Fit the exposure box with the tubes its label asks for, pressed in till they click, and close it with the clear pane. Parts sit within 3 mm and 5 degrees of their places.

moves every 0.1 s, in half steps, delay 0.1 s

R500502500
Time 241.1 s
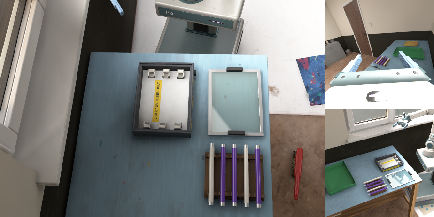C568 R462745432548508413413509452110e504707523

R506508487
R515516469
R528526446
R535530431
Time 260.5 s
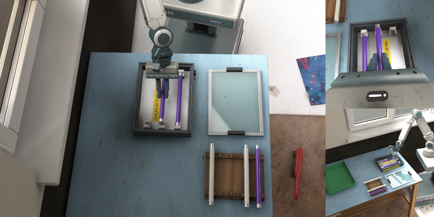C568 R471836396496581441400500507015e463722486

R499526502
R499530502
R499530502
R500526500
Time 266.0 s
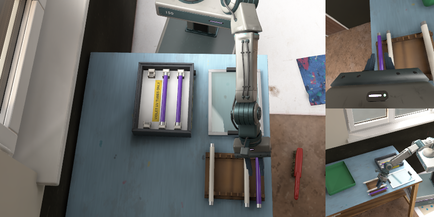C568 R547834322516578439404525507026e536762442

R500504500e500498500
Re500498500
hold
hold
R500504500
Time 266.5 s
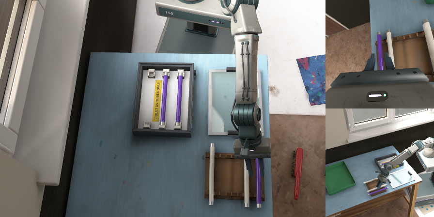C568 R547835322516578439404526507026e537763442

R501514498498500499500
R503526497
R505534497
R507536498
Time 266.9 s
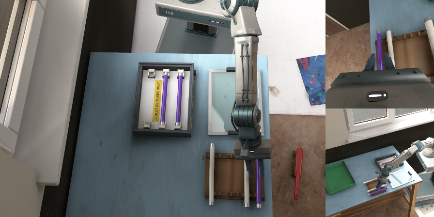C568 R548839321516577438404526507026e537765441

R506534500
R506526500
R504516499
R502510501
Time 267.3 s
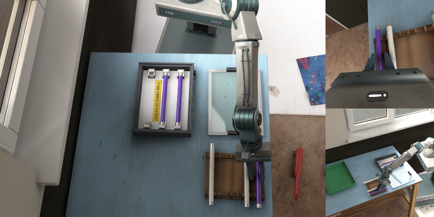C568 R549844321516577438404526507026e537768439

hold
hold
R500502500500500500474
R500502500
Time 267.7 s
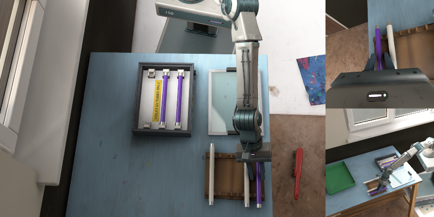C568 R549844321516577438404526507015e537768439

hold
hold
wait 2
R499478502
R497454503499500502500
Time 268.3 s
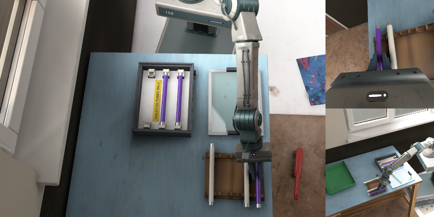C568 R549843321516577438404526507015e537767440

R484432512499500504500
R468430524498500508500
R446438543499500510500
R429456558499500512500
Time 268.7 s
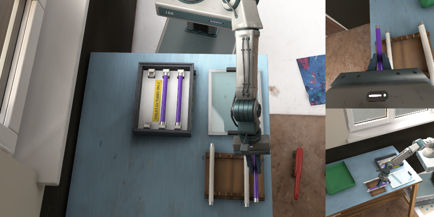C568 R543829326513577437402521506015e537755446

R416474567499500512500
R413484570500500513500
R411492570500502513500
R411498570500502513500
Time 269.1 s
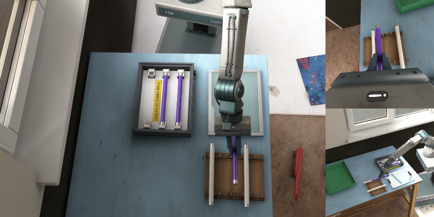C568 R525824341506577437401513507015e530739456

R411500570500500513500
R411502570501500511500
R411502570501500511500
R411504570503500511500
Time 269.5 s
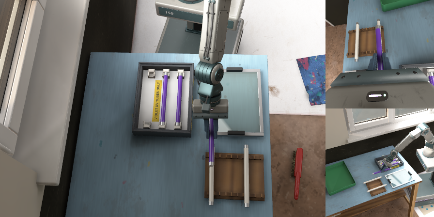C568 R507824356499578437400504507015e518728464

R411502570502502513500
R411504570502502513500
R410504572501500511500
R408506571503500511500
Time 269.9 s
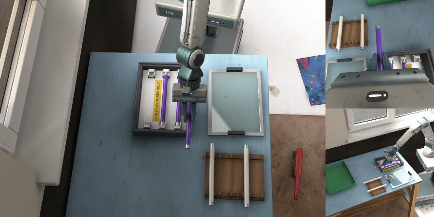C568 R489824371492578438400495507015e505720472

R408506571503500511500
R413510570503500511500
R410514572503500511500
R413518568504500509500
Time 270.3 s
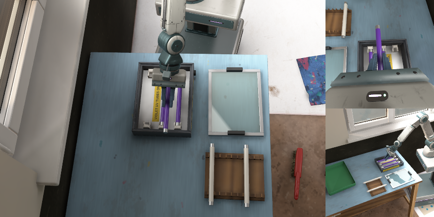C568 R470825386486578440401487507015e490716481

R424526561504500509500
R435532550504502509500
R460538530
R482538513
